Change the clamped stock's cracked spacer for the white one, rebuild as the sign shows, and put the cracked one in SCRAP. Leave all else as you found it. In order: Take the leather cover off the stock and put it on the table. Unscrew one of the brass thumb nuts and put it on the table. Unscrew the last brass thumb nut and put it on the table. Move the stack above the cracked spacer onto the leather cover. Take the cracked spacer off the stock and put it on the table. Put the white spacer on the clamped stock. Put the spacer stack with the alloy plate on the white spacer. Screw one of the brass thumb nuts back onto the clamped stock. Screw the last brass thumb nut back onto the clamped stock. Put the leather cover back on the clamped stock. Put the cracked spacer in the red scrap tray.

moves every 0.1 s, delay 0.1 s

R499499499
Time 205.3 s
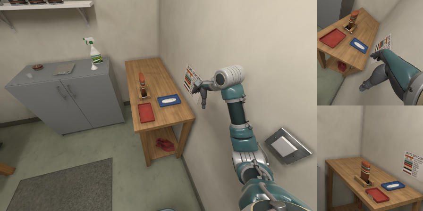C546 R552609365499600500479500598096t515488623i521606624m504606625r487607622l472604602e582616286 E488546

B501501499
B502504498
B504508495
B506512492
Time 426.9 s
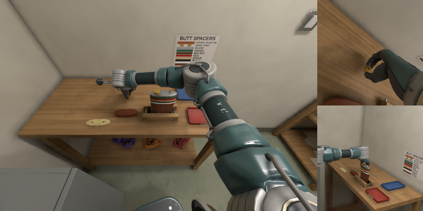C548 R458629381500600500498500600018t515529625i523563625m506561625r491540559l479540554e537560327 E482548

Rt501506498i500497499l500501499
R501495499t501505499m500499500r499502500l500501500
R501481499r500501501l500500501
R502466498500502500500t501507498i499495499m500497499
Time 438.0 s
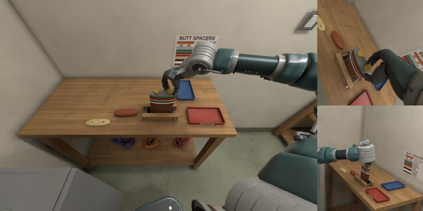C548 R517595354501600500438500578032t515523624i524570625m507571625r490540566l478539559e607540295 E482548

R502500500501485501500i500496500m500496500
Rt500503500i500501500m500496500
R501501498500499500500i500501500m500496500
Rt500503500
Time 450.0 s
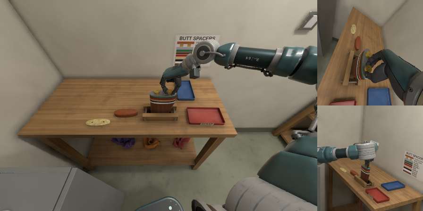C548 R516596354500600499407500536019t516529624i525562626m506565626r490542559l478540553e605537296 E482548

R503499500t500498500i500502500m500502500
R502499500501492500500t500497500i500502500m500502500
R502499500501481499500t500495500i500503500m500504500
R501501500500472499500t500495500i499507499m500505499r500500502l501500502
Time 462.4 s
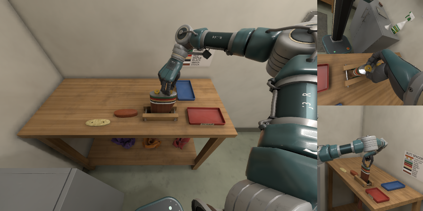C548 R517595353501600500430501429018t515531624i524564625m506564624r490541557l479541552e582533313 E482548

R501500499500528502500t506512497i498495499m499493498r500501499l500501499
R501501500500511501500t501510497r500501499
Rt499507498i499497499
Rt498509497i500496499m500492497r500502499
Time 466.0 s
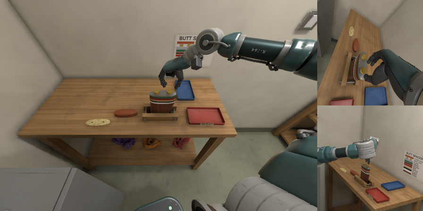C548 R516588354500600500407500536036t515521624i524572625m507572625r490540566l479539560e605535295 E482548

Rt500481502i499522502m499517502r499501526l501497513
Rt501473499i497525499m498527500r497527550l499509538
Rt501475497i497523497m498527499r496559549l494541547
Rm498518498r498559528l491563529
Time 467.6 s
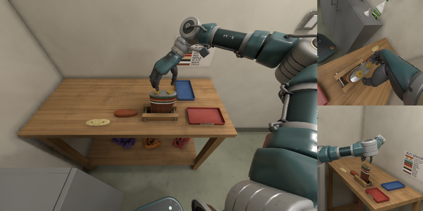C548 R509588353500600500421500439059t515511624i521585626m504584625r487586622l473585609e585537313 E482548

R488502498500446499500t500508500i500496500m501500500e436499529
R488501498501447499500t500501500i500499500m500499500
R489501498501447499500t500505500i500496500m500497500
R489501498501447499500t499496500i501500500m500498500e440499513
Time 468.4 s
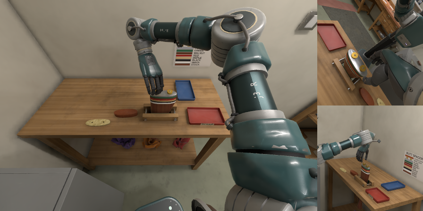C548 R498588353500600500562500421056t515512624i521582626m504582625r487583622l473584609e545526321 E482548

R489500499501447499500e470488494
R489501499501447500500e479488494
R489500498501446500500
R488499498501446499500
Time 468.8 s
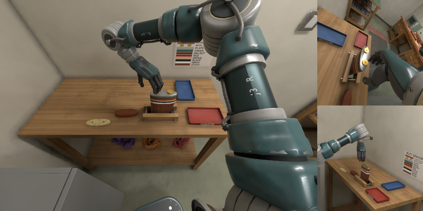C548 R494588353500600500598500479056t515511624i521582626m504582625r487583622l473584609e540521318 E482548

R488500498501447499500
R488500499501447500500
R488500499500447500500
R488499498501447500500
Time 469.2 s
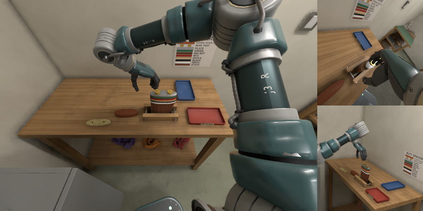C548 R487588353500600500578500562056t515511624i521582626m504582625r487583622l473584609e546516316 E482548

R489499498501447500500
R489499498501447500500
R484500498501450500500
R476502498501455500500
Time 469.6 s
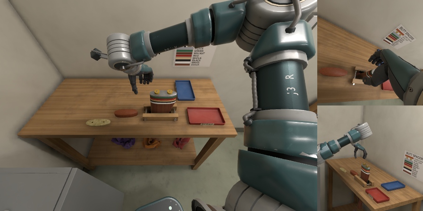C548 R482588353500600500521500598056t515511624i521582626m504582625r487583622l473584609e557517315 E482548

R467509499501467500500
R460519499500484501500
R460531498
R469542498e456521513
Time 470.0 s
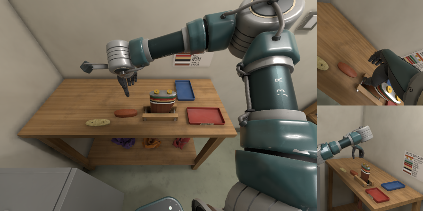C548 R466593353500600500482500598056t515511624i521582626m504582625r487583622l473584609e556522318 E482548

R482550499e464524511
R492553499e473530511
R497549499
R500541499
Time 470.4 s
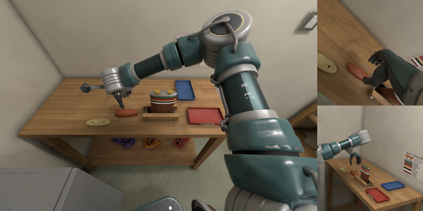C548 R459614353500600500482500598056t515511624i521582626m504582625r487583622l473584609e543530323 E482548

R501527499
R501512498
hold
R502500499
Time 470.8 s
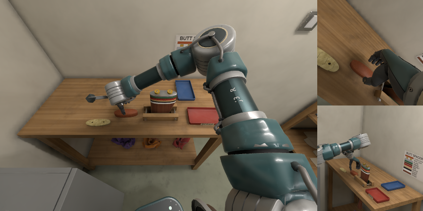C548 R459624352500600501482499598056t515511624i521582626m504582625r487583622l473584609e540537325 E482548

hold
R503508501499501500500
R504523503
R504532503500501500500
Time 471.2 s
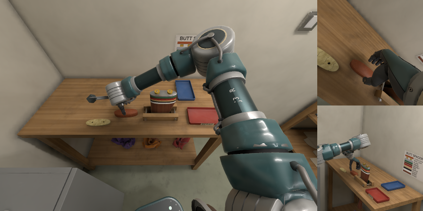C548 R459626353500600500483500599056t515511624i521582626m504582625r487583622l473584609e540538325 E482548

R503530501500501500500
R502519499
R502508499
R502502499
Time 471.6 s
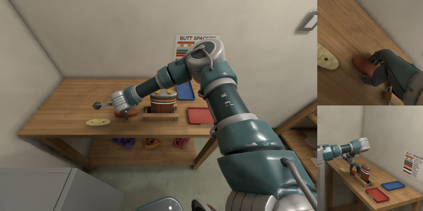C548 R460636354500600500484500599056t515511624i521582626m504582625r487583622l473584609e538545326 E482548

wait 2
Rt500505500i500495500m500495500r500495500l500494500
hold
Rt500505500i500495500m500495500r500495500l500494500
Rt500504500i500495500m500495500r500495500l500494500
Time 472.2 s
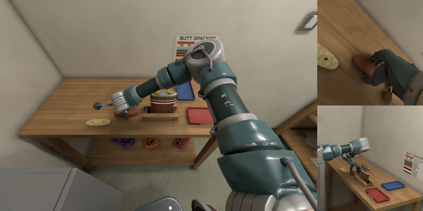C548 R460637354500600500484500599049t515515624i521579626m504579625r487580622l473580609e538546326 E482548

Rt500504500i500495500m500495500r500495500l500494500
Rt500504500i500494500m500495500r500495500l500494500
Rt500504500i500497500m500495500r500495500l500494500
Rt500499500i500500499m500495500r500495500l500495500
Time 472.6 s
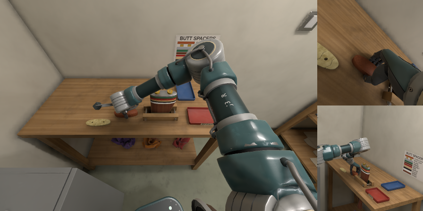C548 R460636354500600500484500599040t515518624i521574626m504573625r487574622l473573609e538546326 E482548

Rt500501500i500498500m499500500r500494500
Rt501510498i500493499m500499499
Rt501520496i500489498m500497498
Rt502525494i500487497m501494498r500497499
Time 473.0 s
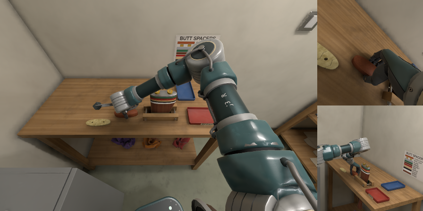C548 R460636354500600500484500599038t515518624i521572626m504571625r487568622l472568609e538546326 E482548

R502496499r500496499
R502488499i499486497m500494499
R501481499
R501479499
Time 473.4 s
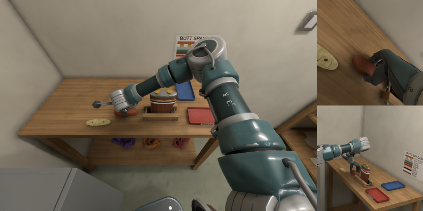C548 R460633354500600500484500599037t515520624i521572626m504571625r487567622l472568609e539544326 E482548

R501483499
R502492499
hold
hold
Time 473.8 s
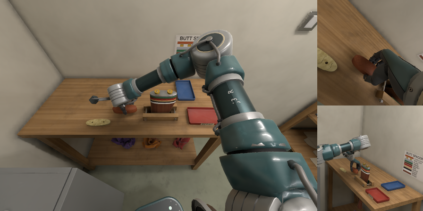C548 R460628354500600500484500599037t516520624i521572626m504570625r487567622l472568609e540540325 E482548

hold
R501487499
R501473499
R502458499t500523494r501496499e500477494
R504450499500501500500
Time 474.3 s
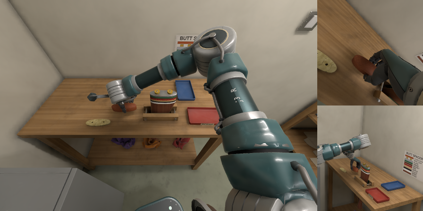C548 R460620354500600500484500599037t516520624i521572626m504570625r487567622l472568609e542534324 E482548

R507446499
R513448499500501500500
R522452500
R532459499500501500500
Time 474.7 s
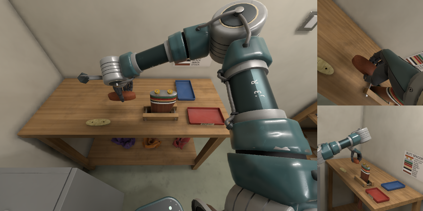C548 R462600354500600500485500599037t515520624i521572626m504570625r488567622l472568609e547525320 E482548

R543471499
R550483499500501500500
R554493499e542501488
R555498499
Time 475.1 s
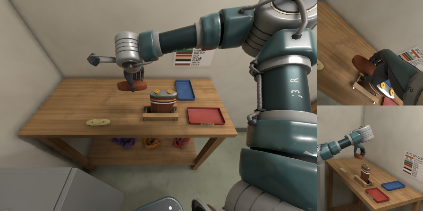C548 R478587354500600500486500599037t515520624i521572626m504570625r488567622l472568609e565520315 E482548

R556500499500501499500
R554501499
R545504499501501500500
R533507499
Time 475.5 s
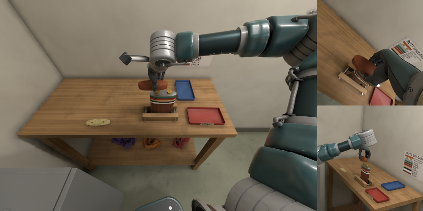C548 R501587353500600499487501599037t515520624i521572626m504570625r488567622l472568609e586524307 E482548

R518509499
R507509500
hold
R501502499
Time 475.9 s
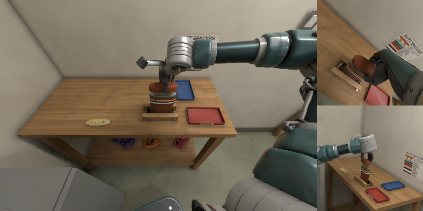C548 R509590353500600500488500599037t515520624i521572626m504570625r488567622l472568609e594529304 E482548

hold
Rt499523494
hold
R503503500499500502500
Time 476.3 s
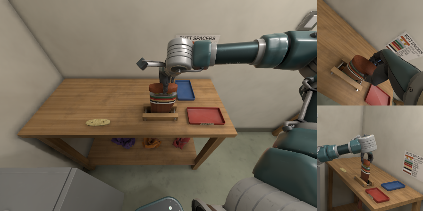C548 R509590353500600500488500599037t515520624i521572626m504570625r488567622l472568609e594529304 E482548

R504506501499499503500e497502503
R504510501e496502504
R502511500500500501500
R501508499
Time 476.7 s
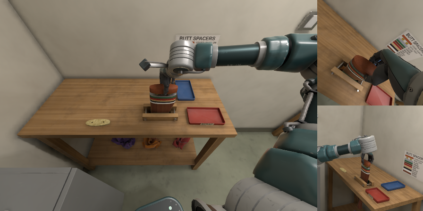C548 R510593354497600499487501599037t515520624i521572626m504570625r488568622l472568609e595530303 E482548

hold
hold
R501498499
R501494499
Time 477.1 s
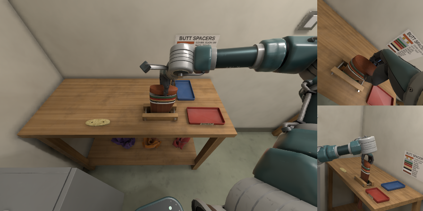C548 R510594354497600499487500599037t514520624i521572625m504570625r488568622l472568609e595531303 E482548

R501492499
R502491499
R502494499
hold
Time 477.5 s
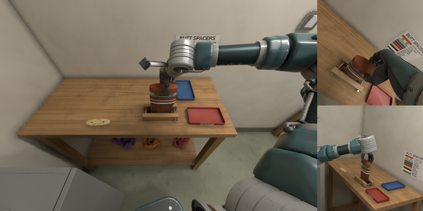C548 R510591354497600499487501599037t514520624i521572626m504571625r488568622l472568609e596530303 E482548

hold
R501504499500501499500t501523495
R500507499500502498500
R500510499
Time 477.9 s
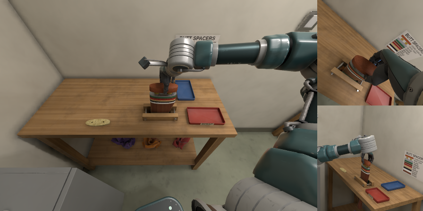C548 R510591354498600499488501599037t514519624i521572626m504570625r488568622l472568609e595529303 E482548

R501510499
R502507498
hold
hold
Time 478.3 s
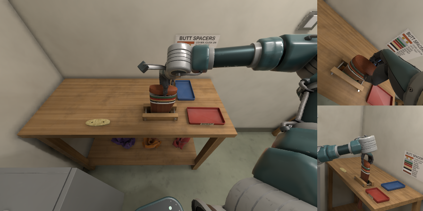C548 R510594354499600499489501599037t515519624i521571625m504570625r488568622l472568609e594530304 E482548

R502498499
R502495499
R502492499
R501491499
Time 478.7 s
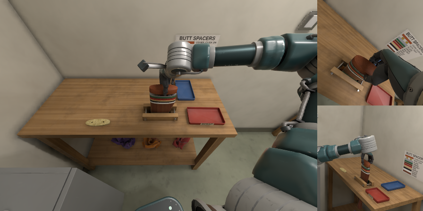C548 R510593354499600499489501599037t514519624i521571626m504570625r488567622l472568609e594530304 E482548

R501494499
hold
hold
hold
R502503500500500499500
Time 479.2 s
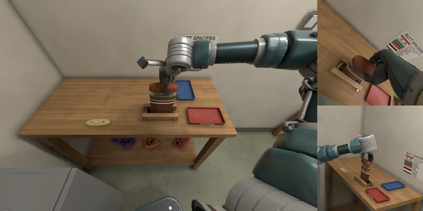C548 R510590354499600499489501599037t514519624i521571626m504570625r488567622l472568609e594529304 E482548

R502506500499500498500
R501510500
R501510499e491499507
R502507499t502524494e493498505
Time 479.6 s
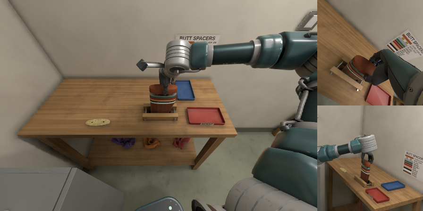C548 R510594354501600498489502599037t514519624i521571625m504570625r488567622l472568609e593529305 E482548

hold
hold
hold
R502498499
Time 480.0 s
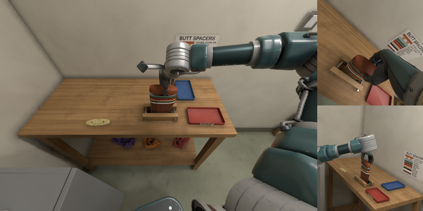C548 R510594354500600498489502599037t515519624i521571625m504570625r488567622l472568609e593529305 E482548

R502494499
R502492499
R501491499
R501494499
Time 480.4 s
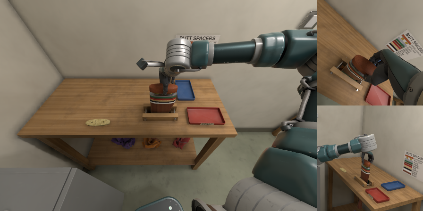C548 R510591354501600498489502599037t515519624i521572626m504570625r488567622l472568609e593528304 E482548

hold
hold
R502503498501499500500
R502506496501498500500
R502510497
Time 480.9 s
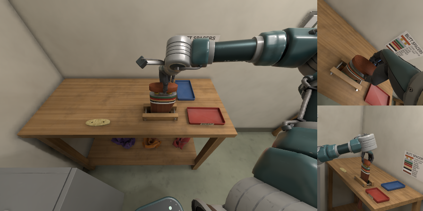C548 R510591354501600499488502599037t515519624i521572626m504570625r488567622l472568609e593528304 E482548

R502511498
R502508499
hold
hold
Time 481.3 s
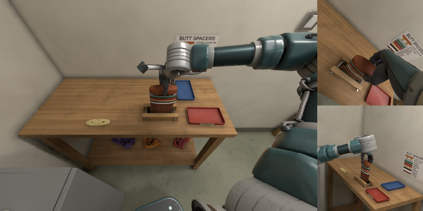C548 R510593354501600500487500599037t515519624i521571626m504570625r488567622l472568609e594529305 E482548

R502501499
R502497499
R502494499
R502491499
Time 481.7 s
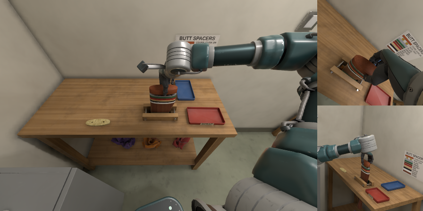C548 R510592354501600499487501599037t515519624i521572626m504570625r488567622l472568609e594529304 E482548

hold
R501498499
R501500499
Rt500523495i501486497
hold
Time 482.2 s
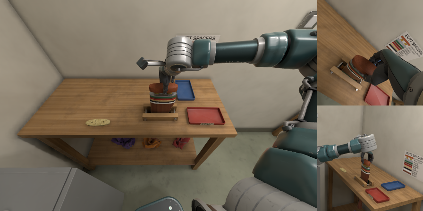C548 R510590353501600499487501599037t515519624i521572626m504570625r488567622l472568609e594528304 E482548

R501503499499499501500
R501506500499499502500
R501509500
R501510500500500501500
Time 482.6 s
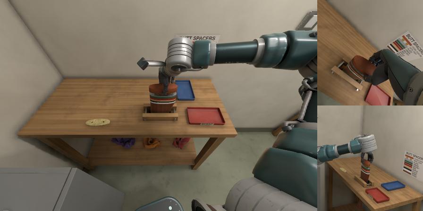C548 R509592354499600498486502599037t515519624i522571626m504570625r488567622l472568609e594530304 E482548

R501507499
hold
Rt502524494i499488497m500496499r500496499
hold
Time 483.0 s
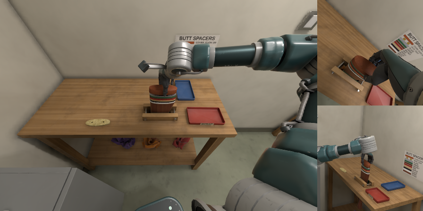C548 R509594354499600498486502599037t514519624i522571626m504570625r488567622l472568609e594530304 E482548

hold
R502499499
R502495499
R502492499
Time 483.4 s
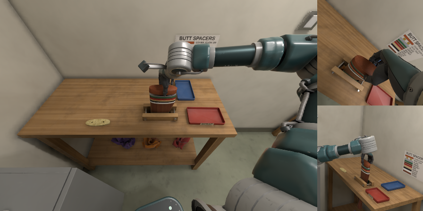C548 R509593354498600498486502599037t514519624i522571625m504570625r488567622l472568609e594530304 E482548

R501491499
R502494499e492493503
R502498499
hold
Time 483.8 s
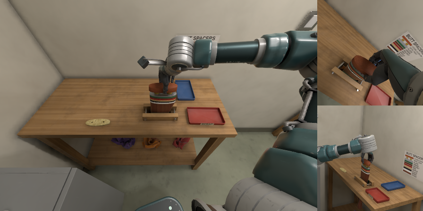C548 R510590354499600498486502599037t515519624i522571625m504570625r488567622l472568609e594528303 E482548

hold
R502503499500502499500
R503507499500503498500
R503510499
